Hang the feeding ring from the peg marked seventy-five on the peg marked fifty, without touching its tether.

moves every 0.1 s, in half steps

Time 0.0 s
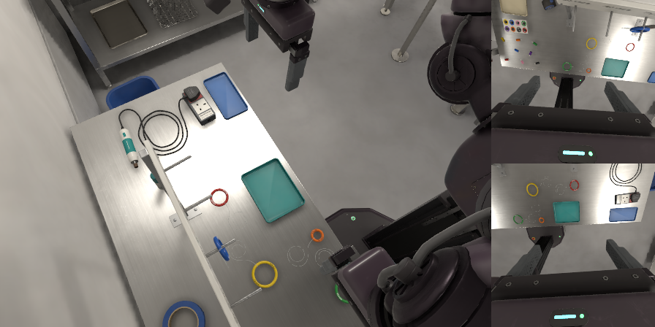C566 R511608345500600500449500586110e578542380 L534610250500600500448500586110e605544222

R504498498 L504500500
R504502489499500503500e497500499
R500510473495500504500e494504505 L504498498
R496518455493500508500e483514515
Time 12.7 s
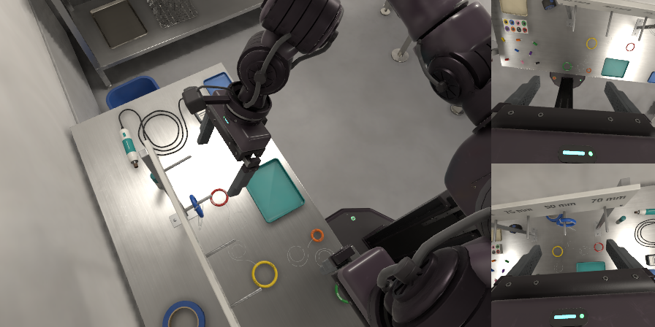C566 R487634308464588469451511587110e546582395 L534610250500600500448500586110e605544222

done
